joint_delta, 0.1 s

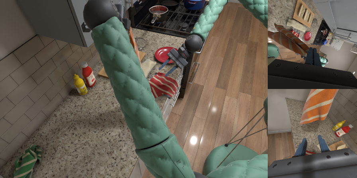R joints 116 47 -117 127 47 -30 26, 724 -34 692, 57 62 -54, 80 -30 51, 38. L joints 100 38 -63 81 121 -81 60, 853 119 1021, 9 -76 -65, 8 -64 76, 2. Torso joints 716. Base. Camera 594 642 1366, 28 -58 -76, -94 -34 -8

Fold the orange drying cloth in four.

R477499515521407458495500 L503498502497501498501499 B500500500
